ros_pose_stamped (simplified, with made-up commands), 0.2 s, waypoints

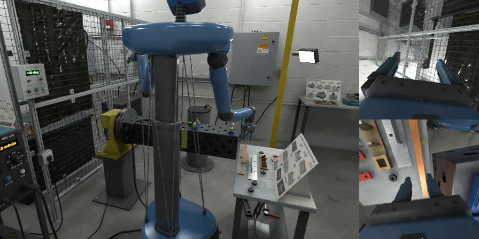R 488 -335 123, -4 -1 -100, -25 97 0, 40. L 346 676 670, 46 78 -42, -86 50 0, 94. Base. Camera -1107 -709 791, 81 50 -31, 53 -85 1
right_pose: {position: {x: 0.4882, y: -0.3349, z: 0.1230}, orientation: {x: 0.126, y: -0.992, z: 0.002, w: 0.022}}
right_gripper: {position: 0.0401}
left_pose: {position: {x: 0.3459, y: 0.6762, z: 0.6697}, orientation: {x: -0.420, y: 0.731, z: 0.266, w: 0.467}}
left_gripper: {position: 0.0940}
base: {forward: 0.0000, left: 0.0000, turn_left: 0.000}

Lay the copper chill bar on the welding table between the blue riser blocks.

right_pose: {position: {x: 0.4733, y: -0.3339, z: 0.0829}, orientation: {x: 0.143, y: -0.990, z: 0.007, w: 0.010}}
left_pose: {position: {x: 0.3460, y: 0.6766, z: 0.6700}, orientation: {x: -0.420, y: 0.731, z: 0.267, w: 0.467}}
base: {forward: 0.0000, left: 0.0003, turn_left: -0.001}
